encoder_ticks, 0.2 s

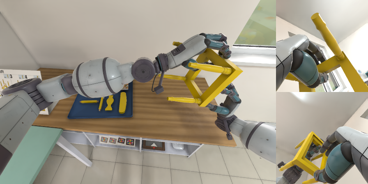R joints 54 64 -65 97 40 91 50, 543 -266 322, 6 93 36, 6 -37 93, 56, tips 21 20 153, 30 96 154, 6 96 154. L joints 86 34 -73 121 98 7 -26, 558 -221 485, 18 -93 -31, -6 31 -95, 23, tips 21 -35 153, 34 -78 154, 9 -78 153. Torso joints 497. Base. Head 6 46. Camera 185 8 685, 69 7 -72, 10 -99 0
2659,2771,1303,3151,2498,3081,2620,56,21,20,153,30,96,154,6,96,154,3023,2432,1223,3420,3163,2124,1758,23,21,-35,153,34,-78,154,9,-78,153,497,0,0,2048,2117,2572

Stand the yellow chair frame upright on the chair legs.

2658,2771,1303,3152,2498,3081,2620,56,21,20,153,30,96,154,6,96,154,3040,2432,1205,3423,3199,2150,1730,8,24,-67,141,31,-63,149,8,-66,148,497,0,0,2048,2116,2572
